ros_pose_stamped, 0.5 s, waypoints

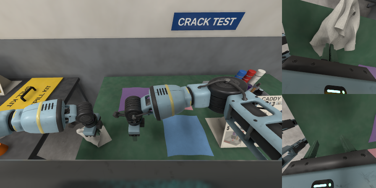R 343 30 104, 0 1 -100, 100 1 0, 70. L 364 250 44, 0 1 -100, 100 0 0, 3. Base. Head 0 46. Camera 96 0 641, 70 0 -72, 0 -100 0
right_pose: {position: {x: 0.3435, y: 0.0302, z: 0.1041}, orientation: {x: -0.704, y: -0.710, z: -0.003, w: 0.001}}
right_gripper: {position: 0.0704}
left_pose: {position: {x: 0.3638, y: 0.2501, z: 0.0438}, orientation: {x: -0.705, y: -0.709, z: -0.004, w: 0.003}}
left_gripper: {position: 0.0027}
base: {forward: 0.0000, left: 0.0000, turn_left: 0.000}
head: {pan: 0.002, tilt: 0.799}

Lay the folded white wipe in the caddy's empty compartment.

right_pose: {position: {x: 0.3433, y: 0.0303, z: 0.1038}, orientation: {x: -0.704, y: -0.710, z: -0.003, w: 0.001}}
left_pose: {position: {x: 0.3269, y: 0.2759, z: 0.0664}, orientation: {x: -0.705, y: -0.709, z: -0.004, w: 0.004}}
left_gripper: {position: 0.0021}
head: {pan: 0.000, tilt: 0.799}
